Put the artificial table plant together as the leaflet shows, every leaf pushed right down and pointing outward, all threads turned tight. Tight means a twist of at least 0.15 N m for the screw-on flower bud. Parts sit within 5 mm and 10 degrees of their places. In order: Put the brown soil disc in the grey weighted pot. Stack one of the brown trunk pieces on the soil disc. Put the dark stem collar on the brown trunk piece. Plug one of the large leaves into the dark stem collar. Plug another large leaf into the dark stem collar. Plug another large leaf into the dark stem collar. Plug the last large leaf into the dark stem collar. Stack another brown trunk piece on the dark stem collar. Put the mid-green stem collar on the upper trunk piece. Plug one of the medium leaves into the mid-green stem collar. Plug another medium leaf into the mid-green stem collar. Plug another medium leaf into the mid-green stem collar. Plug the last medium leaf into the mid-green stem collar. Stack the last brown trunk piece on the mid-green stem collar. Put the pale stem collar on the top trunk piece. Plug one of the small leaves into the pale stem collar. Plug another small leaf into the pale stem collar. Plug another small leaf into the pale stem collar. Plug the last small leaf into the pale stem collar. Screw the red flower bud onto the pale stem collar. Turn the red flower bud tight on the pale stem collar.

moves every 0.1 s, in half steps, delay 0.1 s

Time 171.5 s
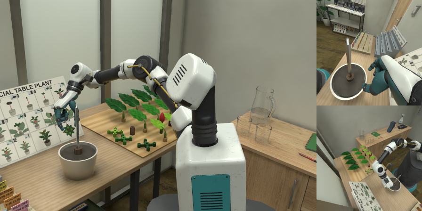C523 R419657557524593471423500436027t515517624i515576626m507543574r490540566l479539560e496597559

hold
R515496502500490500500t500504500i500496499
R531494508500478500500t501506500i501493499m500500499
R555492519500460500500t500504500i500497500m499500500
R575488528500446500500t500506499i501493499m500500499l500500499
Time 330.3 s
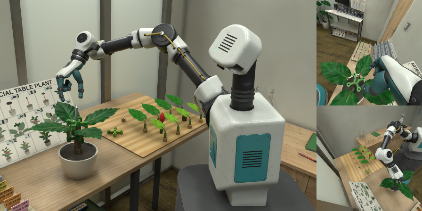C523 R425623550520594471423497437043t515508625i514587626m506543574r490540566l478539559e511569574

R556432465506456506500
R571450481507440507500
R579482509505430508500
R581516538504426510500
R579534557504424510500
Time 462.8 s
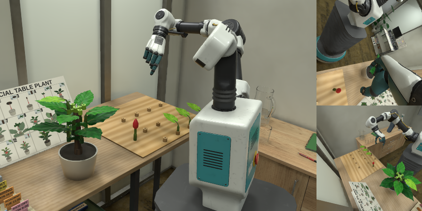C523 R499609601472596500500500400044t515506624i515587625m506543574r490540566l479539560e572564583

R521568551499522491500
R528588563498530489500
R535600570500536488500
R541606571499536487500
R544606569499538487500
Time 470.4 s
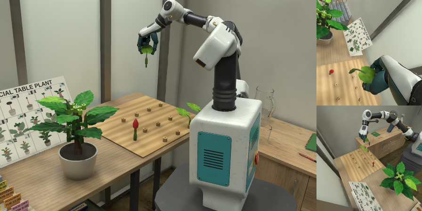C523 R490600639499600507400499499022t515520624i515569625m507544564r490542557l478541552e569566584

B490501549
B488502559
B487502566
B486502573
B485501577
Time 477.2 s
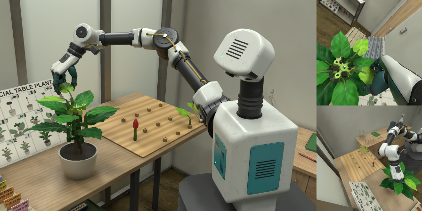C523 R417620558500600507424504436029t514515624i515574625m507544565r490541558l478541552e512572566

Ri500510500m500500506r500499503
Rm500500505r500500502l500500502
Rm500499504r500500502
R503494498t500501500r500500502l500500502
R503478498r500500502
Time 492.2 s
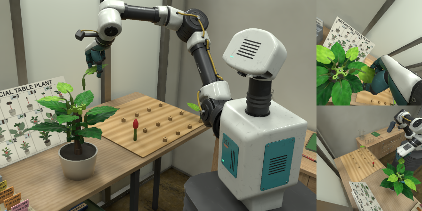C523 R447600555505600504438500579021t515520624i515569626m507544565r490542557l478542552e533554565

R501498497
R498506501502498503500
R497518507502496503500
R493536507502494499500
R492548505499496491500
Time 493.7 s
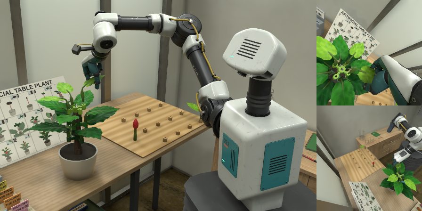C523 R444612557511599504436504577021t515520624i515569626m507544565r490542557l478542552e528559568

R503502498
R503502498
R503504498
R503504498
R503506498
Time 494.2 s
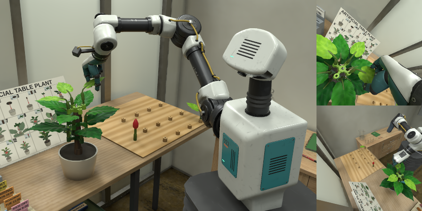C523 R444614557511599504436504577021t515520624i515569626m507544565r490542557l478542552e528560568

R503506498500498500500
R503508498
R502508499
R502508499500498500500
R501508497
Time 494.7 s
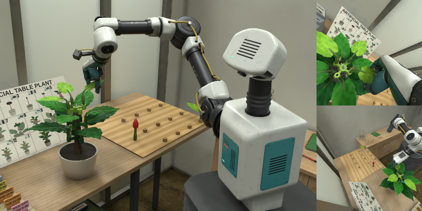C523 R444616557511599504435504576021t515520624i515569626m507544565r490542557l478542552e528562570

R501506497500498500500
R502508499500498500500
hold
R503502498500498500500
hold
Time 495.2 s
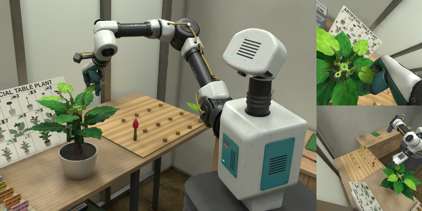C523 R444619557511599504434504575021t515520624i515569626m507544565r490542557l478542552e527564571

hold
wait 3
R501496497
hold
hold
R502496499
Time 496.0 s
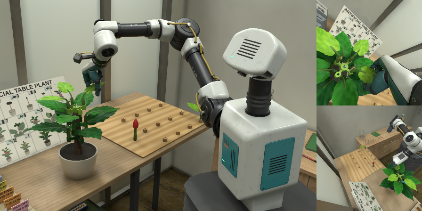C523 R444619557511599504434504575021t515520624i515569626m507544565r490542557l478542552e527564571

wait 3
Rt499505500i501494499
Rt500502500i501498500
Rt500499500i500501500
Rt501497500i500503500
Rt501496500i500505500
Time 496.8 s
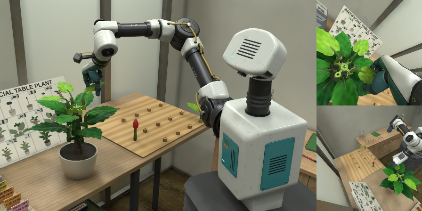C523 R444619557511599504434504575023t515519624i515570626m507544565r490542557l478542552e527564571

Rt500484500i500519499m500499504r500499504l500499502
Rt500487500i500516500m500500506l501497503
Rt500493500i500509500m500500506l500499503
Ri500501500m499500505r500500502l500500502
Rt500501500r500500502l500500502
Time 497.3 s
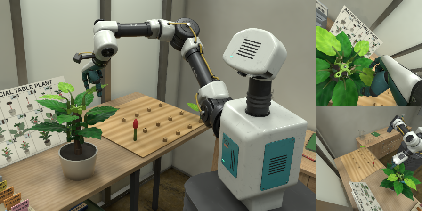C523 R444619557511599504434504575046t515505624i515588626m507544570r490541561l478539555e527564571

R502494499m500500502
R502478499r500500502l500500502
R501456497m500500501r500500502
R502426496l500500502
R503408498r500500502
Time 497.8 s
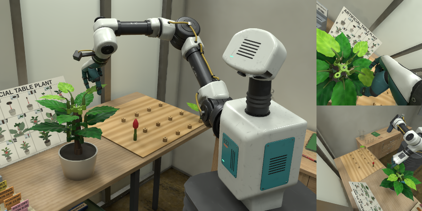C523 R444616557511599504434504575045t515506624i515587626m506543574r490541564l478540558e528562570

R503414498r500499501l501500501
R503434498r500499501l501500501
R502464499
R502484499
hold
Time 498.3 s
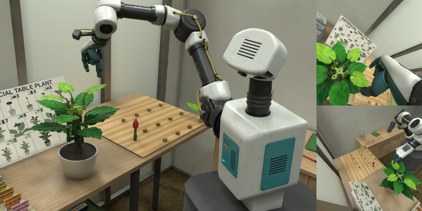C523 R444599557511599504434504575045t515506624i515587626m506543574r490540566l479539560e530554563

hold
hold
B500500498
B501500490
B502499478
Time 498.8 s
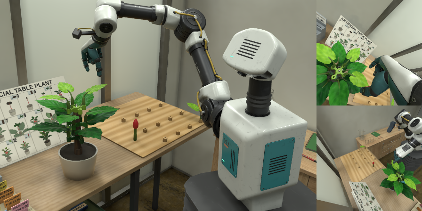C523 R444599557511599504434504575045t515506624i515587626m506543574r490540566l479539560e531554563

B503498467
B503497457
B504497447
B505497438
B505497431
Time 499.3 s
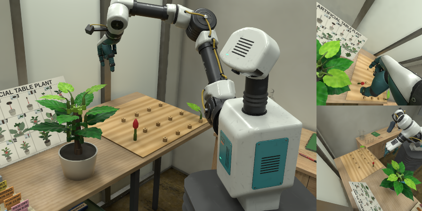C523 R455599575511599502445504583045t515506624i515587626m506543574r490540566l479539560e542554570

B505496426
B506496422
B506496420
B506495420
B506495421
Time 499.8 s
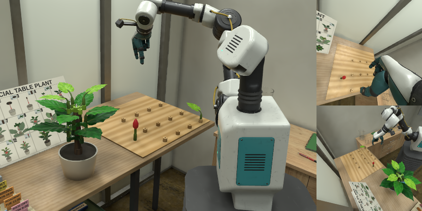C523 R484599606511599499469504595045t515506624i515587626m506543574r490540566l479539560e566554577

B506496424
B505497429
B505497438
B504497446
B504497454
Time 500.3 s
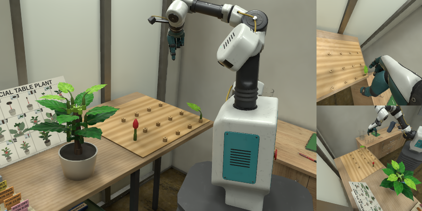C523 R523599629511599496498504600045t515506624i515587626m506543574r490540566l479539560e592554578

B503498465
B502499476
B501500488
hold
hold
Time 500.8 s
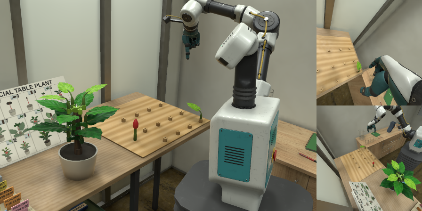C523 R538599634510599495507504600045t515506624i515587626m506543574r490540566l479539560e603554577

hold
hold
hold
hold
hold
R501512509501504502500
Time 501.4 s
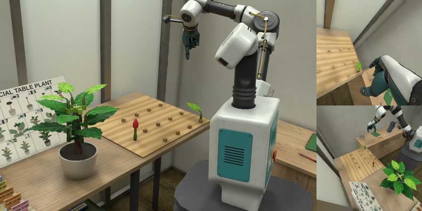C523 R537599634510599495507504600045t515506624i515587626m506543574r490540566l479539560e603554577

R503530524501508502500
R507558545502516503500
R512580559502522506500
R517602572503526508500
R522614579505530508500
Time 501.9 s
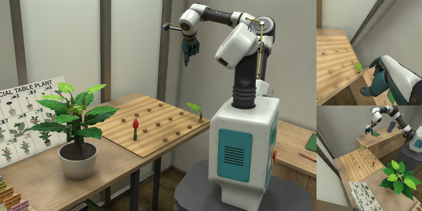C523 R538609642507600495517504599045t515506624i515587626m506543574r490540566l479539560e602560582

R527620580507532507500
R532620577507534507500
R539620572506534506500
R544622569506534506500
R549622566507532507500
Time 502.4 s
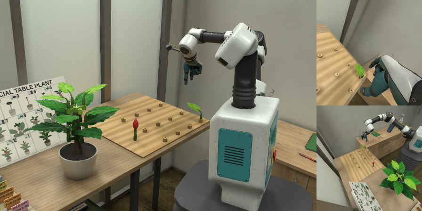C523 R546642663500600498544502590045t515506624i515587626m506543574r490540566l479539560e599576594

R551622562509532506500
R550612553508530505500
R543600541508524505500
R528578525505514504500
R513556509503506501500
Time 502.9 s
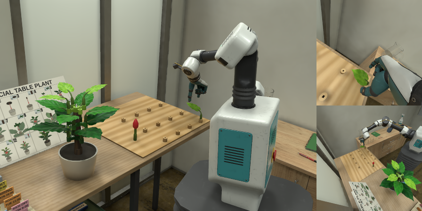C523 R557670677495600503564501577045t515506624i515587626m506543574r490540566l479539560e592588600

R503528498
hold
hold
hold
hold
hold
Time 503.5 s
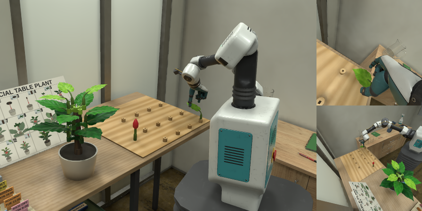C523 R557676678495600504565500576045t515506624i515587626m506543574r490540566l479539560e589591602

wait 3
R504512495501500502500
R505532497
R505544497501500502500
R502540499
R501524497
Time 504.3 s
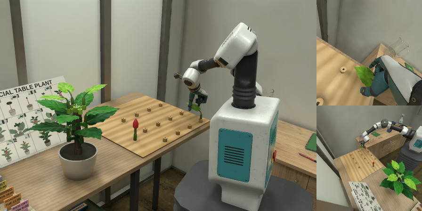C523 R558683678494600504565500576045t515506624i515587626m506543574r490540566l479539560e587593602

hold
hold
hold
hold
Rt500505500i500495500
Rt500511500i500489500
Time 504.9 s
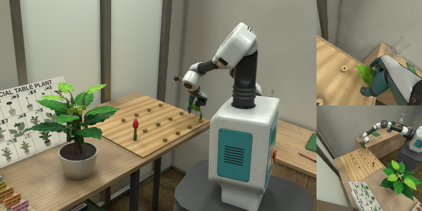C523 R558685678494600505565500576045t515506624i515587626m506543574r490540566l479539560e586594603

Rt500511500i500489500
Rt500510500i500488500
Rt500509500i500488500
Rt500509500i500494500
Rt500499499i500498499
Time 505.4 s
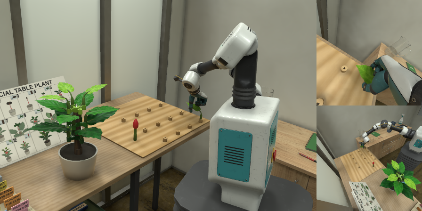C523 R558685678494600505565500576025t515519625i515573626m506543574r490540566l479539560e586594603

Rt501503499i501493498m500500498r500500498l500500498
Rt501504499i501492498m500500497r500500497
R501492494t501507499m500500497l500500497
R501486494m500500497r500500497
R502482496m500500497r500500497l501500498
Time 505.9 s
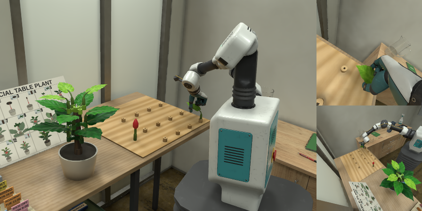C523 R558685678494600505565500576022t515519624i516569625m506543572r490540564l479540558e586594603

R501482497m500500497r500500497l501501498
Ri500495500m500500497r500500497l500501498
hold
Rm500500497r499501498l500500498
hold
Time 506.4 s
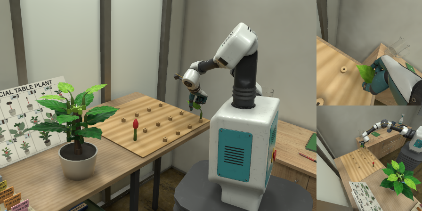C523 R558683678494600505565500576021t515520624i515570625m506543566r490540559l479541554e587593602

hold
R501480494
R501460494m500501500r500502499l500501499
R502434496
R503412493499502503500
R499396484499518506500
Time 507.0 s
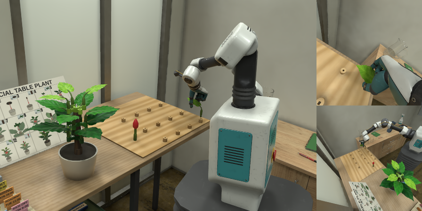C523 R558677678494600505565500576022t515520624i515570625m506544565r490542557l478541552e590591602

R495388470499536510500
R490404454500556514500
R488428441499568517500
R489448434497576518500
R488454432496576517500
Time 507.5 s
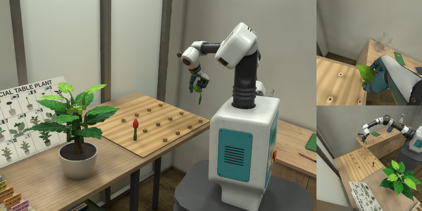C523 R556655671487599508585508551022t515520624i515570625m506544565r490542557l478541552e594583598

R485456429497576514500
R482456424496576512500
R479454419495578510500
R476454418492578510500
R472452418491578508500
